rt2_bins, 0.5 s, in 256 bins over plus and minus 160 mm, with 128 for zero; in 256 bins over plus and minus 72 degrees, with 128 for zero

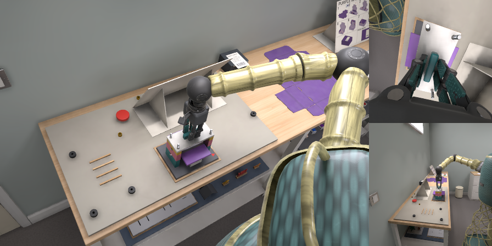R 586 -297 174, 0 0 -100, 99 -16 0, 27. Base. Camera 130 248 1097, 43 -46 -78, -65 -76 10

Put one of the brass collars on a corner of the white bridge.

0 152 127 183 128 128 117 187 128 128 128
